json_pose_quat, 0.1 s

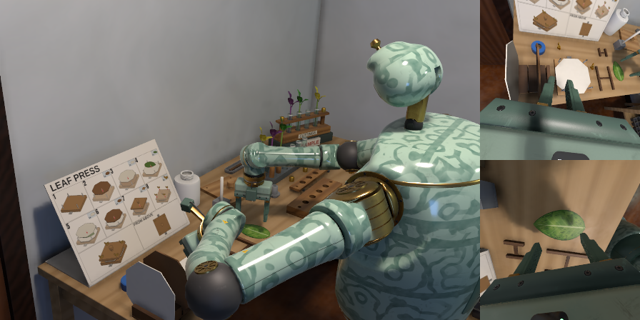R 546 -176 886, 0 -1 -100, -92 -39 0, 76. L 456 229 1013, 63 -28 -72, -28 -95 13, 22. Base. Camera -243 1082 1759, 51 -75 -42, -82 -57 4
{"right": {"position": [0.546, -0.176, 0.886], "rotation": [0.002, 0.832, -0.554, 0.002], "gripper": 0.076}, "left": {"position": [0.456, 0.229, 1.013], "rotation": [0.110, 0.921, -0.107, 0.357], "gripper": 0.022}, "base": [0.000, 0.000, 0.000]}

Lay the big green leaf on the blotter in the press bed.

{"right": {"rotation": [0.001, 0.833, -0.553, 0.003]}, "left": {"position": [0.460, 0.236, 1.018], "rotation": [0.097, 0.922, -0.180, 0.329]}}
